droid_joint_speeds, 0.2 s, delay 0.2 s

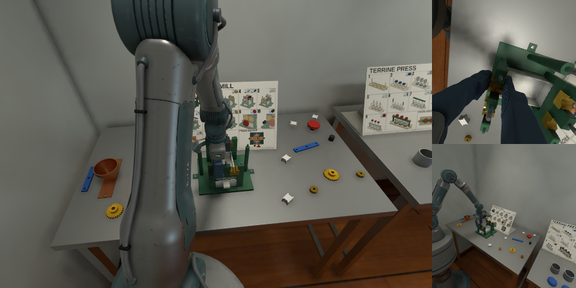R joints 16 25 122 -1 33 75, 459 -130 106, 0 -1 -100, 100 0 0, 25. Torso joints 192. Base. Camera -79 -86 713, 74 -6 -67, -10 -100 -2

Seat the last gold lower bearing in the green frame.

[0.00, 0.01, 0.00, 0.01, -0.01, -0.01, 0.61, 0.000, 0.000, 0.000, 0.00]
